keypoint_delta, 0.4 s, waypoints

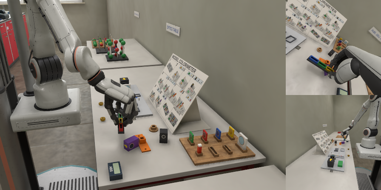R -90 468 828, -1 100 0, 99 1 11, 10, tips 22 50 176, 34 81 178, 9 81 178, -14 60 79, -31 60 72. Base. Camera 592, 0 40 92, 100 1 0

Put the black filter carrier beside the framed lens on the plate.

R585439624514501509493500493t501517495i498492497m499490496r500500500l501500500 B500500500
